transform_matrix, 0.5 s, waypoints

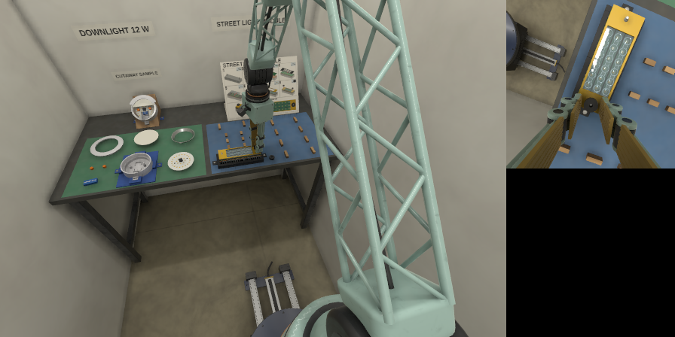R 791 18 79, 0 0 -100, 97 24 0, 34. Camera 57 193 755, 65 -14 -74, -21 -98 0
matrix: -0.235 0.972 0.003 0.791 0.972 0.235 -0.002 0.018 -0.002 0.003 -1.000 0.079; gripper: 0.034

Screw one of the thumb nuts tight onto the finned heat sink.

matrix: -0.861 0.508 -0.004 0.791 0.508 0.861 -0.001 0.018 0.003 -0.003 -1.000 0.079
